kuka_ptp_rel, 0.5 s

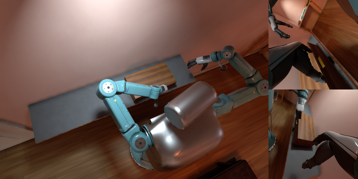R joints 68 99 -41 122 122 -70 -31, 372 -351 231, 0 0 -100, 55 83 0, 82, tips 15 -1 125, 21 96 126, 4 95 126. L joints 116 16 -105 132 55 -49 38, 344 -58 130, 33 1 -95, -2 100 1, 70, tips 15 11 123, 15 -105 124, 6 -43 74. Torso joints 251. Base. Camera 69 347 1136, 32 -23 -92, -40 -91 9

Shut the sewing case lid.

R: PTP_REL {A1 1.45, A2 -0.24, A3 -1.50, A4 -0.02, A5 -0.30, A6 -0.15, A7 0.06}
R: GRIP(96.0)
R: SET_thumb({thumb_x -0.1, thumb_y -4.8, thumb_z -1.3})
R: SET_index({index_x 0.0, index_y 4.9, index_z -1.3})
R: SET_middle({middle_x 0.0, middle_y 5.6, middle_z -0.4})
L: PTP_REL {A1 7.84, A2 15.46, A3 3.24, A4 -0.82, A5 31.39, A6 4.41, A7 -19.09}
L: GRIP(71.3)
SET_torso({t1 0.9})
